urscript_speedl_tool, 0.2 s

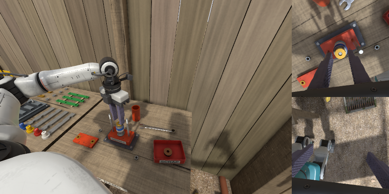R 354 185 -83, 0 100 0, 77 0 -64, 128. L -131 404 406, 0 100 0, 79 0 -61, 36. Base. Camera 547, 0 56 83, 100 0 0

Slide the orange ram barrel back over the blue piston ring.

speedl(in_tool([0.000, 0.000, 0.000, 0.00, 0.00, 0.00]), a=5) # right
rq_move(0) # right
speedl(in_tool([-0.001, 0.000, -0.193, 0.00, 0.00, 0.00]), a=5) # left
rq_move(111) # left
set_base([0.000, 0.000, 0.00])
